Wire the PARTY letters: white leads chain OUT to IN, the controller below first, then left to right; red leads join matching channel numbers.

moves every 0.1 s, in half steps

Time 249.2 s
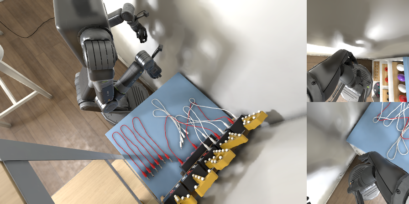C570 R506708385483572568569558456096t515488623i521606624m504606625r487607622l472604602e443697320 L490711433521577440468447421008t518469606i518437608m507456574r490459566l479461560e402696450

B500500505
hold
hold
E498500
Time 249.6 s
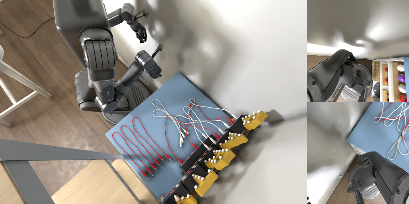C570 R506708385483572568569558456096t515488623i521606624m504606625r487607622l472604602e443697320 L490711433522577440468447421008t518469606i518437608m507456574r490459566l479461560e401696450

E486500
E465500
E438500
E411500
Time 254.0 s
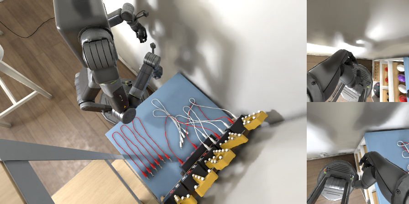C570 R502720379450586513586548514017t517524607i517569608m506544575r490540567l478539560e469692303 L490711433522577440468447421008t518469606i518437608m507456574r490459566l479461560e401696450

R509524469482436501500i501495500
R518518467482436501500t500503500i500496500
R528512465483434500500t500499499i501494498m500500499r500501499l501501499
R541504464483434497500t500496500i500499500m500500499l501500500
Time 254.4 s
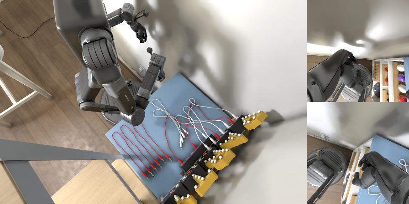C570 R505724371452585478572552545009t517530607i518564607m506544574r490540566l478539560e481687299 L490711433522577440468447421008t518469606i518437608m507456574r490459566l479461560e401696450

R553498463483436497500t500501500i500499500m500500501
R563490459483436497500t501510496i502491496m500500499r500500498l500500499
R569484457482436498500t500501500i500500501m500500501r500499500l500501500
R569482451482436501500t500500501i499502501r500500501l500500501
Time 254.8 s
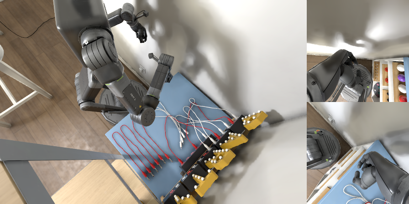C570 R516723362468582453551557564002t518534605i519558606m506543574r490540565l479539559e494680297 L490711433522577440468447421008t518469606i518437608m507456574r490459566l479461560e401696450

R566482448482436504500m500500501r500500501l500500501
R561484442481438509500
R554486438481438515500
R547490431480438519500
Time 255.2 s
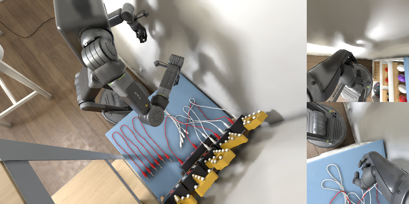C570 R530720350490574433517568572007t518531607i518563608m506543575r490540566l479539560e503671294 L490711433522577440468447421008t518469606i518437608m507456574r490459566l479461560e401696450

R542494428482440522500
R536496425484444526500
R532494420485444531500
R531490416486444535500
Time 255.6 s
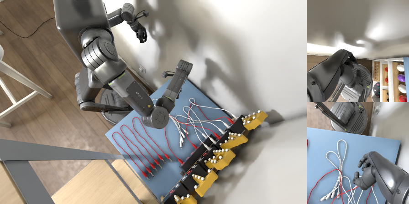C570 R540718332511564424471575559007t518531607i518563608m506543575r490540566l479539560e507664290 L490711433522577440468447421008t518469606i518437608m507456574r490459566l479461560e401696450

R532486417491446537500
R536478413495446538500
R542470413498448538500e513448473
R543460412502448540500e514440471
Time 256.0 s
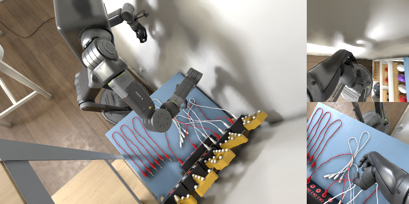C570 R546715316521564427438567541007t518531607i518563608m506543575r490540566l479539560e509655284 L490711433522577440468447421008t518469606i518437608m507456574r490459566l479461560e401696450

R545454413506452538500e512438472
R535456415510456540500e504444472
R522462413514458541500e499450473
R498476411519462546500
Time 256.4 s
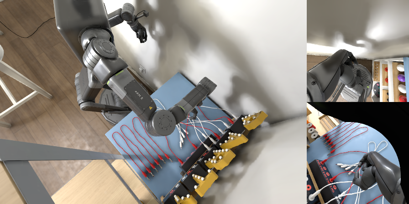C570 R554706296524577440410541516007t518531607i518563608m506543575r490540566l479539560e510643278 L490711433522577440468447421008t518469606i518437608m507456574r490459566l479461560e401696450

R478492410520466550500
R465512417519472549500
R462526428516478543500
R472542450511486529500
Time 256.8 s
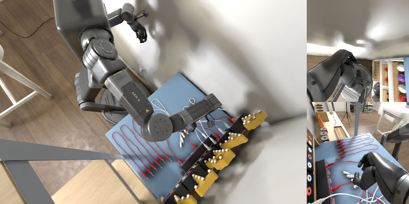C570 R549708281509588454401511501007t518531607i518563608m506543575r490540566l479539560e506640273 L490711433522577440468447421008t518469606i518437608m507456574r490459566l479461560e401696450

R487552466505492517500
R500560483503496509500
R509562489
R510562493
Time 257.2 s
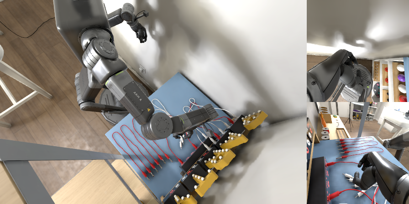C570 R546721274501591458400499496007t518531607i518563608m506543575r490540566l479539560e508645277 L490711433522577440468447421008t518469606i518437608m507456574r490459566l479461560e401696450

R510556493
R506542494
R504526496
R503512500
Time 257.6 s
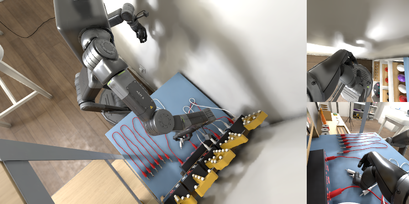C570 R548730272501591458400499496007t518531607i518563608m506543575r490540566l479539560e509650281 L490711433522577440468447421008t518469606i518437608m507456574r490459566l479461560e401696450

hold
hold
hold
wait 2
R501496504
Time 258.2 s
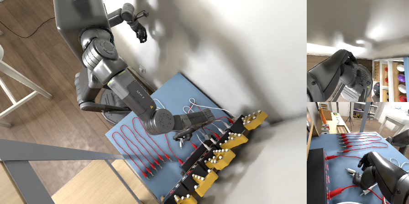C570 R548731273501591458400500496007t518531607i518563608m506543575r490540566l479539560e510650282 L490711433522577440468447421008t518469606i518437608m507456574r490459566l479461560e401696450

hold
hold
hold
R502504490500498500500t500499500
R501512477
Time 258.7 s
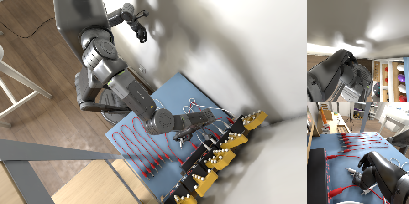C570 R548731271502591458400500495007t518531607i518563608m506543575r490540566l479539560e510650282 L490711433522577440468447421008t518469606i518437608m507456574r490459566l479461560e401696450

R498518466
R498522463500498500500
R499524470
R500524483
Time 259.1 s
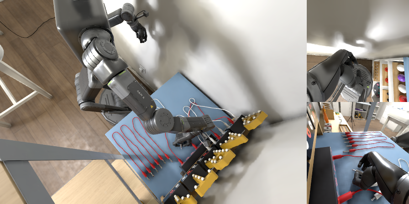C570 R548736265502591458400500495008t518530607i518563608m506543575r490540566l479539560e510652283 L490711433522577440468447421008t518469606i518437608m507456574r490459566l479461560e401696450

R501520499
R500512511
R499506520
R498502524
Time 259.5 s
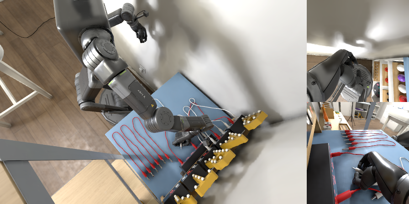C570 R548739266502591458400500494008t518530607i518563608m506543575r490540566l479539560e510654285 L490711433522577440468447421008t518469606i518437608m507456574r490459566l479461560e401696450

R502500520t500500499
R504500513
hold
Rt499500500i500501500
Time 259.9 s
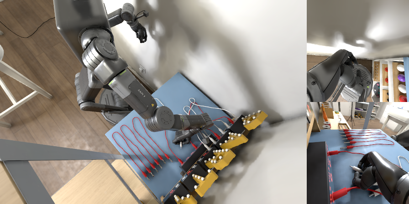C570 R548739268502591458400500494008t518531606i518563608m506543575r490540566l479539560e511655286 L490711433522577440468447421008t518469606i518437608m507456574r490459566l479461560e401696450

hold
hold
hold
Rt499504500i500496500
hold
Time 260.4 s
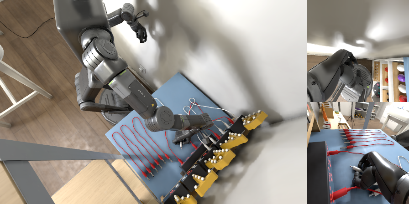C570 R548739268502591458400500494007t518531606i518563608m506543575r490540566l479539560e511655286 L490711433522577440468447421008t518469606i518437608m507456574r490459566l479461560e401696450

R500500503i501495500
Rt500502500i501495500
hold
R500500500t500500499i500498499
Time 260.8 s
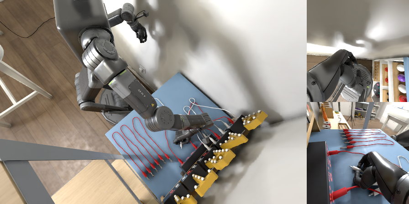C570 R548739269502591458400500494001t518534606i519558608m506543574r490540566l479539560e511655286 L490711433522577440468447421008t518469606i518437608m507456574r490459566l479461560e401696450

Rt500506497i501493496m500500497r500500498l500500498
Rt501511495i502489494r500500497l501500497
Rt501510496i502491495m500500497r500500497
Rt501506498i501494498m500500497r500500497l501501497
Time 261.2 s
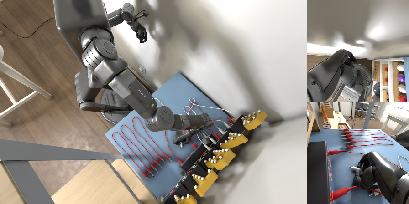C570 R549739269502591458400500494000t518535605i520556607m506543572r490540564l479539557e511655286 L490711433522577440468447421008t518469606i518437608m507456574r490459566l479461560e401696450

Rt500507497i500493497m500500497r500500497
Rt501509496i501491496m500500497r500500497l500500498
Rt501510495i501490494m500500497r500500497l500500498
Rt501512494i502488493m500500497l500500498
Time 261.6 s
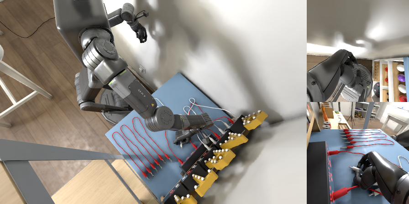C570 R548739268502591458400500494000t518535606i519556607m506544568r490540560l479540554e511655286 L490711433522577440468447421008t518469606i518437608m507456574r490459566l479461560e401696450

Rm500500497r500501497l500501498
Rm500500497l500501498
Rl500501498
hold
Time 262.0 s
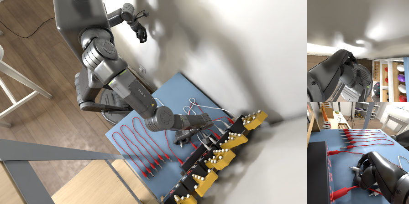C570 R548739268502591458400500494000t517536606i520556608m506544564r490541558l478541552e511655286 L490711433522577440468447421008t518469606i518437608m507456574r490459566l479461560e401696450

R499500501500498500500m500501499r500501499l500501499
R497498500500488500500
R493496498500476500500
R490494495500468500500m500501499r499501499
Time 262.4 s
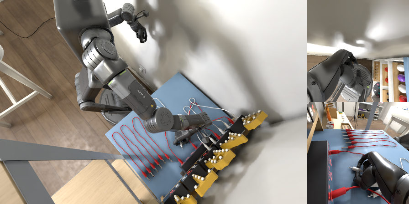C570 R548739268506591459401500486000t517535606i520556608m506545563r490542556l478542551e509654283 L490711433522577440468447421008t518469606i518437608m507456574r490459566l479461560e401696450

R489492494500464500500t501508496i500491495
R490494495500464500500t501505498i500494497r500501499
R489496497500464500500
R489500497500464500500r500501500
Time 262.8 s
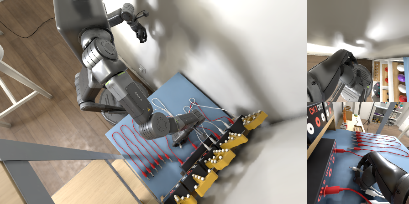C570 R546738267516591462408500462001t517535606i519556608m506545562r490542556l478542551e505650277 L490711433522577440468447421008t518469606i518437608m507456574r490459566l479461560e401696450

R490502495499464501500
R493502496500466500500
R493502496500472500500
R494500500500484500500
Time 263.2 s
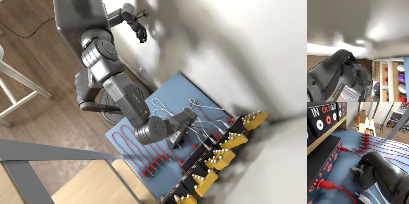C570 R545739266525591466419500441001t518535606i519556608m506545562r490543556l478542551e501647273 L490711433522577440468447421008t518469606i518437608m507456574r490459566l479461560e401696450

hold
Rt500507497i500493497
Rt500506497i500494497
R501500501
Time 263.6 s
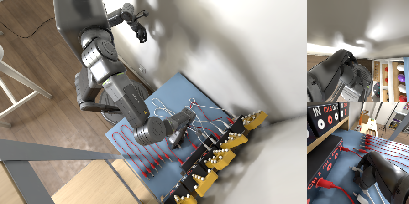C570 R544739266525591467420500439001t517535606i518556608m506545562r490543556l478542551e501647272 L490711433522577440468447421008t518469606i518437608m507456574r490459566l479461560e401696450

Rt500503499i501497499
Rt501500500i501500500
Rt500499500i500501500
Rt500498500i500502499
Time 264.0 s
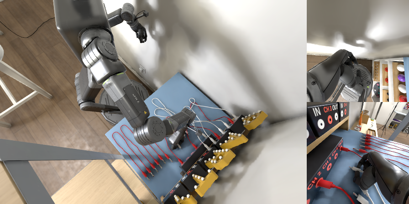C570 R544739266525591467420500440002t518534606i519557608m506545562r490543556l478542551e501647272 L490711433522577440468447421008t518469606i518437608m507456574r490459566l479461560e401696450

Rt500497500i500502499
Rt500496500i500503500
Rt500495500i499505500m500499505r500500503l500500502
Rm500499506r500499504l501498505
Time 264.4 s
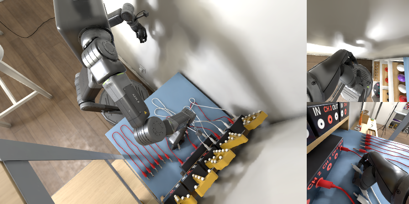C570 R544739266525591467420500440007t518531606i519560608m506545562r490543556l478542551e501647272 L490711433522577440468447421008t518469606i518437608m507456574r490459566l479461560e401696450

Rt499497501i499504500m500500506r500498507l501497505
Rt499498501m500500506r500499504l501498505
Rt499501501m500499506r500498506l500499505
Rt500503499i500497499r500499503l500500503
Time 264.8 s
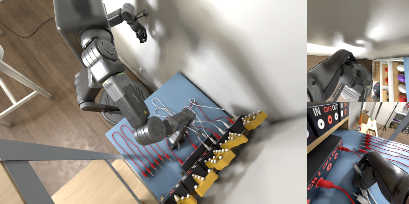C570 R544739266525591467420500440011t518528606i518564608m506544571r490541563l479539557e501647272 L490711433522577440468447421008t518469606i518437608m507456574r490459566l479461560e401696450

R501492501t500508497i501492497m500500499r500499500l500500499
R500484500t501512495i502488495m500500497r500500497l501500497
R496470501499504499500t500508497i501493497m500500497l501501497
R490458507497510500500t500501501i500499501m500500497r500500497l501501497
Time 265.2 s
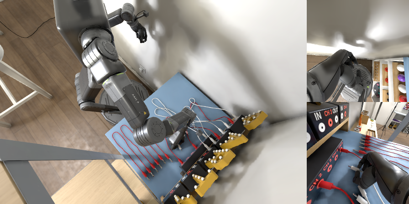C570 R544736266525591466420500440001t518534604i519558605m506543571r490540563l479539557e500645271 L490711433522577440468447421008t518469606i518437608m507456574r490459566l479461560e401696450

R478450512497518500500t500498501i500501501m500500497r500500497
R470450515497526500500m500500497l500500498
R463452516496532498500i499503501r500501498l500501499
R461454517496536498500t500497501i499505501m500500506r500500505l500500503
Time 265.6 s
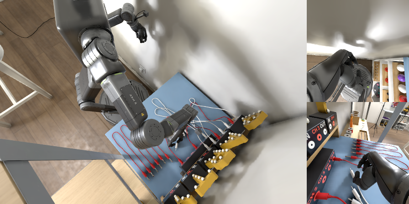C570 R538727268520590461411500454003t518533605i518559607m506544567r490540560l479540554e498641268 L490711433522577440468447421008t518469606i518437608m507456574r490459566l479461560e401696450

R461454517496536498500r500500505
R463454516497534500500m500500506l500500503
R469462513497528500500r500500502l500500502
R477472511497522500500r500500502
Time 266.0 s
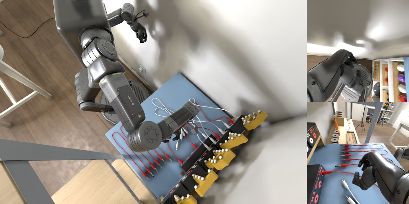C570 R530718271511589455403500476008t518531606i518564608m506543574r490540565l479540558e496637265 L490711433522577440468447421008t518469606i518437608m507456574r490459566l479461560e401696450

R488484508499512501500
R496492504500506500500l500499501
R500496503
hold
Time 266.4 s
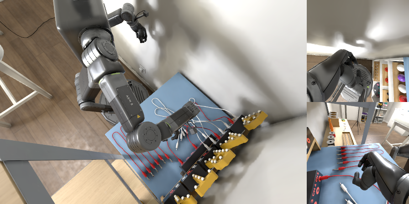C570 R528716271509588454402500482008t518531606i518564608m506543574r490540566l478539559e496636265 L490711433522577440468447421008t518469606i518437608m507456574r490459566l479461560e401696450

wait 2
R503498503
R508498506497500497500
R514498509495502491500
R518498513493504487500
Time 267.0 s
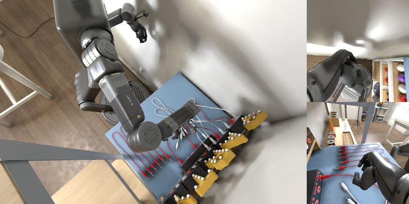C570 R529716272511587453402502483008t518531606i518564608m506543574r490540566l478539559e496636265 L490711433522577440468447421008t518469606i518437608m507456574r490459566l479461560e401696450

R525498518492506483500
R529496522491508479500
R536496526489512474500
R540494531489514471500
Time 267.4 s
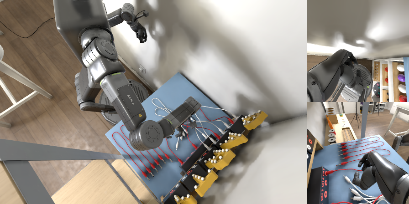C570 R535715275520582446402516488008t518531606i518564608m506543574r490540566l478539559e498638267 L490711433522577440468447421008t518469606i518437608m507456574r490459566l479461560e401696450

R544492535490516466500
R544492538488518461500e509526516
R548490542488524456500e509532519
R548488548491528453500e512532522
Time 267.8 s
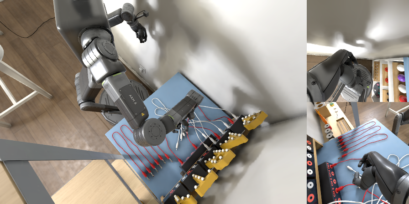C570 R545713282532570437409541499008t518531606i518564608m506543574r490540566l478539559e501643270 L490711433522577440468447421008t518469606i518437608m507456574r490459566l479461560e401696450

R550484549493530449500e512534524
R550482552494534448500e511534526
R547482552497540445500e512534527
R547480555502546441500e511536529
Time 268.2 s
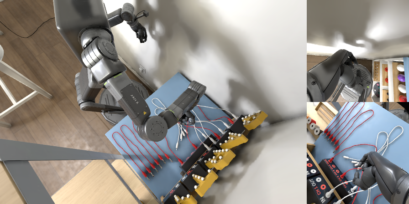C570 R554710291538556427428568514008t518531606i518564608m506543574r490540566l478539559e503650276 L490711433522577440468447421008t518469606i518437608m507456574r490459566l479461560e401696450

R542478556503550439500e508540531
R540476556507556438500e506540533
R537476556512560437500e505540534
R534478553516564435500e500542535
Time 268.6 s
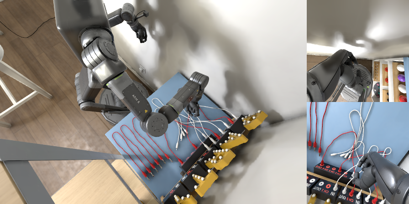C570 R562705301530544415473589537008t518531606i518564608m506543574r490540566l478539559e505658283 L490711433522577440468447421008t518469606i518437608m507456574r490459566l479461560e401696450

R531478550519570435500e499544537
R527478546523574437500e496544540
R524478543527578438500e495544541
R524478537530582439500e492542544
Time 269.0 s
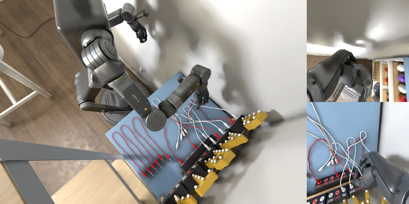C570 R568701312502551414542578547008t518531606i518564608m506543574r490540566l478539559e504667291 L490711433522577440468447421008t518469606i518437608m507456574r490459566l479461560e401696450

R522482532531584440500e489542544
R519484523534586443500e486542543
R518488516535590444500e485542545
R515490507535592447500e482540545
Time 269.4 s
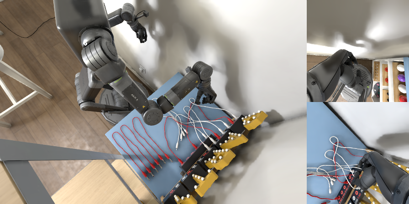C570 R571699318480574436589541519008t518531606i518564608m506543574r490540566l478539559e502676300 L490711433522577440468447421008t518469606i518437608m507456574r490459566l479461560e401696450

R513492499534592449500e482538545
R507494490534594451500e479536545
R505498482532594453500e476534545
R501502475529592456500
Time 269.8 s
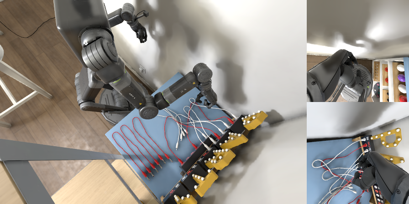C570 R573698317477592468594513469008t518531606i518564608m506543574r490540566l478539559e498684309 L490711433522577440468447421008t518469606i518437608m507456574r490459566l479461560e401696450

R495508466527592458500
R488510461524592461500
R483512456521590464500
R474516453518586467500
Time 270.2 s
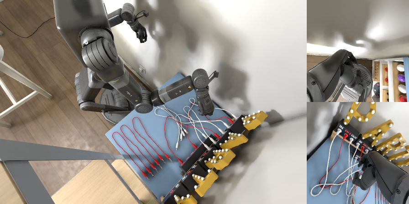C570 R572701310497600499551501414008t518531606i518564608m506543574r490540566l478539559e492689318 L490711433522577440468447421008t518469606i518437608m507456574r490459566l479461560e401696450

R469520450514584468500
R463522449511582471500
R459522451506576475500
R455522452503572477500
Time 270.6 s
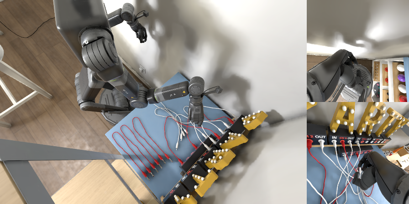C570 R566705301518598504503503400008t518531606i518564608m506543574r490540566l478539559e486693325 L490711433522577440468447421008t518469606i518437608m507456574r490459566l479461560e401696450

R452524455501568480500
R450522459499562482500
R450520465496556484500
R450518468496552487500
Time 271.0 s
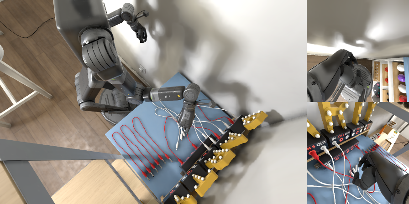C570 R555710290532594491454507411008t518531606i518564608m506543574r490540566l478539559e481695331 L490711433522577440468447421008t518469606i518437608m507456574r490459566l479461560e401696450

R454516472495546489500
R458514476495538491500
R465512481494532494500
R469510485496526496500
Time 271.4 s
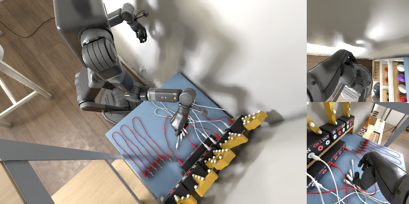C570 R546713284534592479431509428008t518531606i518564608m506543574r490540566l478539559e478696335 L490711433522577440468447421008t518469606i518437608m507456574r490459566l479461560e401696450

R476506489496520496500
R485504495497514497500
R493502498
hold
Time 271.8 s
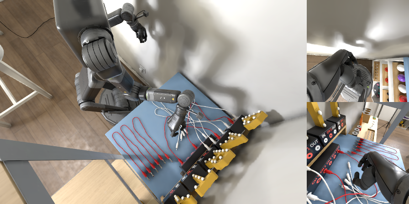C570 R543714282534590473424509435008t518531606i518564608m506543574r490540566l478539559e477697336 L490711433522577440468447421008t518469606i518437608m507456574r490459566l479461560e401696450

hold
hold
hold
R503504497500508500500t500499500i500501500
R502512493500516500500
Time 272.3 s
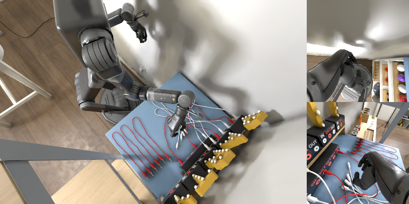C570 R543715282533590472422509438009t518530606i518564608m506543574r490540566l478539559e477697336 L490711433522577440468447421008t518469606i518437608m507456574r490459566l479461560e401696450

R503522486499526501500
R503532483499534501500
R505536479500538500500
R505536479500538500500
